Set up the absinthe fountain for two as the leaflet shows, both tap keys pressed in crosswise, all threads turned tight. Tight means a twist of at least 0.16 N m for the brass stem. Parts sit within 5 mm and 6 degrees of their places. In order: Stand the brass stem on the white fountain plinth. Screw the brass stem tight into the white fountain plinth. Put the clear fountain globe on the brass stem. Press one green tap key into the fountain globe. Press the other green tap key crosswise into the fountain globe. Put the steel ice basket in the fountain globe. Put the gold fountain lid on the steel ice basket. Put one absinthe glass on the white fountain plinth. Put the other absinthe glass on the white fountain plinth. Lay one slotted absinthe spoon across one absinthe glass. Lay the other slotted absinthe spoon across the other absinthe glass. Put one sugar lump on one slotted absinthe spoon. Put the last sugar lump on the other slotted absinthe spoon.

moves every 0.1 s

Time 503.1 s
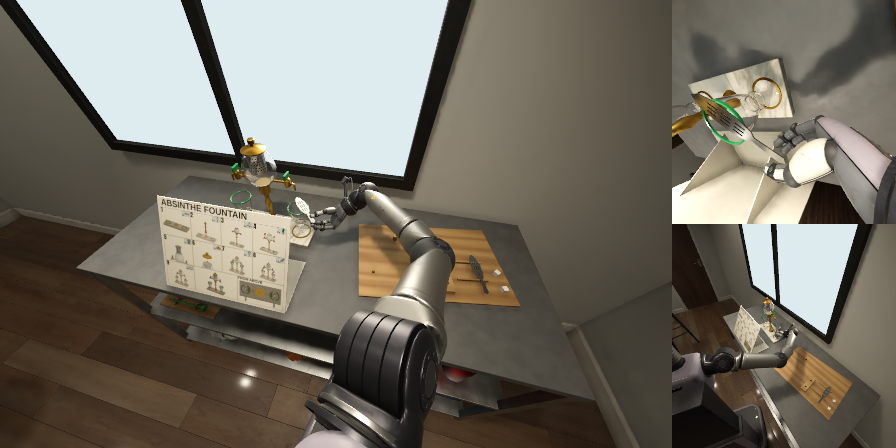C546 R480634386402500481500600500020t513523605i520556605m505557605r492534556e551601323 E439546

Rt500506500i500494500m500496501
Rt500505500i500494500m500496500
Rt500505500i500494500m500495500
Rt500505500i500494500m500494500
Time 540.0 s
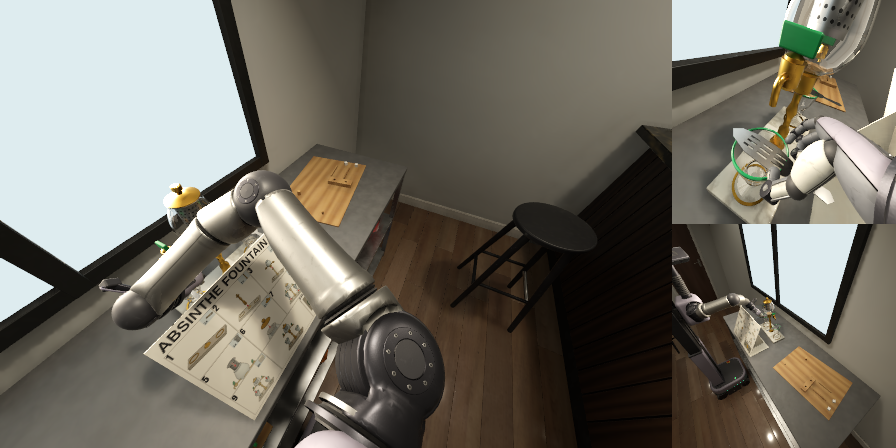C546 R402632325452586520544504589024t513514590i513566592m505537562r492534555e471558321 E439546

R505479497i500499499
hold
R502492498
hold
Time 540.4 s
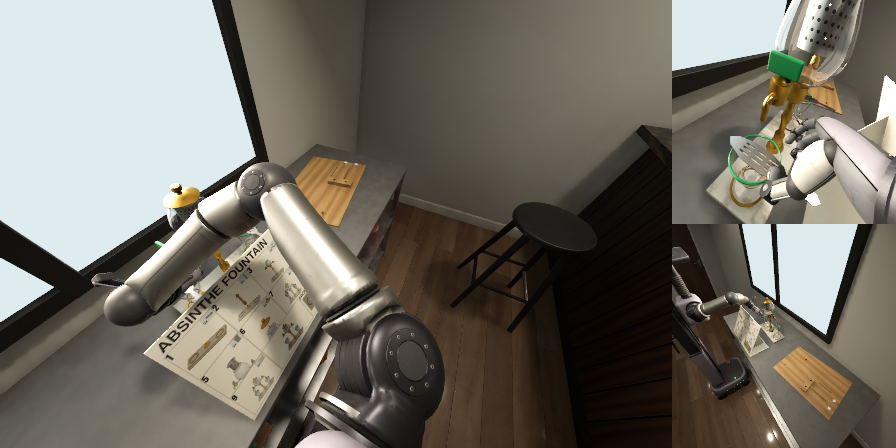C546 R403627325452586520544504590024t513514590i513565591m505537562r492534555e473555322 E439546

hold
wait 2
Rt500499503i499503504
R500500499t502492510i499510511
Rt501484513i499520512
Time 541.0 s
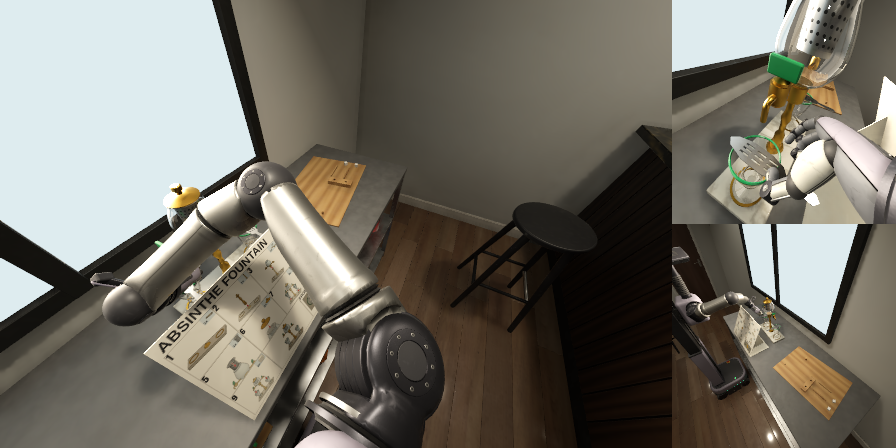C546 R403627325452586520544504589028t514512594i512569596m505537562r492534555e473555322 E439546

Rt497479510i500518509
Rt499483504i501513502
hold
Rt501496499
